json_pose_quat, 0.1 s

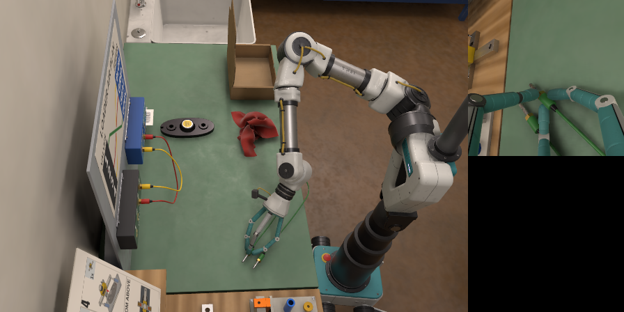R 474 171 12, 39 62 -68, -37 -58 -73, 14, tips 0 -18 200, 11 3 200, -11 3 199. Camera 591 759 1314, -3 -59 -81, -100 -6 7
{"arm": {"position": [0.474, 0.171, 0.012], "rotation": [0.383, -0.881, 0.256, -0.112], "gripper": 0.014, "thumb": [0.000, -0.018, 0.200], "index": [0.011, 0.003, 0.200], "middle": [-0.011, 0.003, 0.199]}}

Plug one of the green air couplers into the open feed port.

{"arm": {"position": [0.474, 0.171, 0.026], "rotation": [0.378, -0.880, 0.263, -0.112], "gripper": 0.000, "index": [0.002, 0.005, 0.198], "middle": [-0.002, 0.006, 0.198]}}
